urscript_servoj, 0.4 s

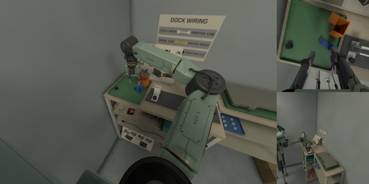R joints 19 106 -78 95 -84 98 63, 707 263 969, 20 1 -98, 25 -97 4, 47. Torso joints 611. Base. Head 23 42. Camera 232 33 1346, 68 29 -68, 39 -92 0
servoj([0.3327, 1.8495, -1.3547, 1.6654, -1.4629, 1.7042, 1.1032])
rq_move(155)
set_torso([0.611])
set_base([0.000, 0.000, 0.0000])
set_head([0.4054, 0.7414])

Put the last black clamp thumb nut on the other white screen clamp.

servoj([0.0399, 1.8044, -1.4133, 1.3666, -1.4187, 1.7282, 0.7210])
set_base([0.000, 0.000, -0.0002])
